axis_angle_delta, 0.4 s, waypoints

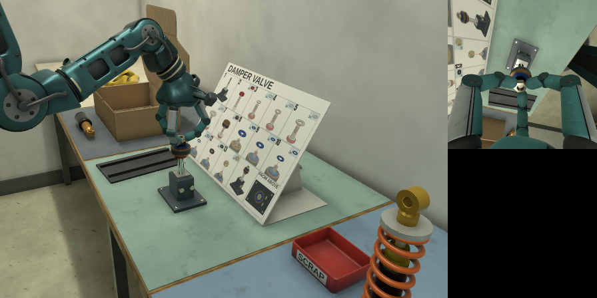R 449 65 152, -1 -1 -100, -99 17 1, 18, tips 0 -19 136, 14 8 135, -15 9 135. Base. Camera 129 -654 501, 47 77 -42, 86 -51 3

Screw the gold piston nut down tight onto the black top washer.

position: 0.0 0.2 0.0; rotation: 0.01 -0.01 -1.00 41.3; gripper: 0.0; thumb: 0.0 0.8 -0.4; index: -0.8 -0.4 -0.4; middle: 0.8 -0.5 -0.5
base: 0.0 0.0 0.0
